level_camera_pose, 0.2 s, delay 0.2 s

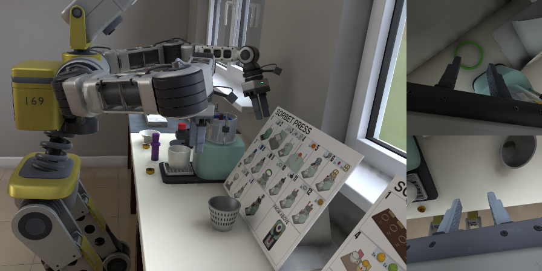R 5 316 916, 0 100 0, 29 0 -96, 46. L 226 294 1217, 31 92 -22, -57 -1 -82, 46. Base. Camera 497, 2 30 95, 100 -8 0
R501579479500600500529500404046 L557574554531592478443499418046 B500500500

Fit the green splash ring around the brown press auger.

L558596557530585457418499443046
